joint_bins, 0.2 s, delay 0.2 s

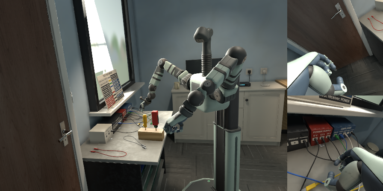R joints 149 52 -27 113 18 29 41, 395 -554 112, 48 10 -87, 2 -99 -11, 10, tips 14 23 91, 14 55 92, 5 37 62, -8 34 56. L joints 169 34 -23 107 -7 -26 -39, 476 381 307, -3 -17 -99, -99 16 0, 13, tips 14 -21 91, 14 -58 92, 6 -37 62, -8 -34 56. Torso joints 733. Base. Camera 837 1227 739, -26 -93 -25, -96 28 -8

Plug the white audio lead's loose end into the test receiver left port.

118 144 123 139 74 141 52 32 128 128 128 128 128 128 128 128 128 128 128 128 128 128 128 128 128 128 128 44 128 128 128 128 128 128 128 128 128 128 128 128 128 128 128 128
